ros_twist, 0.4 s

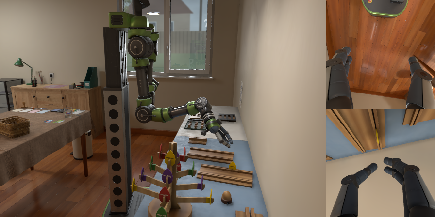R 542 -443 933, 64 -19 -75, 33 94 4, 14, tips 0 -16 145, 12 15 147, -12 15 146. L 17 422 887, 0 0 -100, -100 0 0, 126, tips 0 75 145, 12 -74 147, -12 -74 147. Base. Camera 273 -1616 1404, -5 97 -24, 100 5 0

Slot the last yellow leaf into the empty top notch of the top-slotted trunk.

right_twist: {linear: {x: 0.017, y: -0.010, z: -0.093}, angular: {x: 0.00, y: 0.00, z: 0.07}}
right_gripper: {position: 0.014}
right_thumb: {thumb_x: 0.000, thumb_y: 0.000, thumb_z: 0.000}
right_index: {index_x: 0.000, index_y: 0.000, index_z: 0.000}
right_middle: {middle_x: 0.000, middle_y: 0.000, middle_z: 0.000}
left_twist: {linear: {x: 0.000, y: 0.000, z: 0.000}, angular: {x: 0.00, y: 0.00, z: 0.00}}
left_gripper: {position: 0.126}
left_thumb: {thumb_x: 0.000, thumb_y: 0.000, thumb_z: 0.000}
left_index: {index_x: 0.000, index_y: 0.000, index_z: 0.000}
left_middle: {middle_x: 0.000, middle_y: 0.000, middle_z: 0.000}
cmd_vel: {linear: {x: 0.000, y: 0.000}, angular: {z: 0.000}}
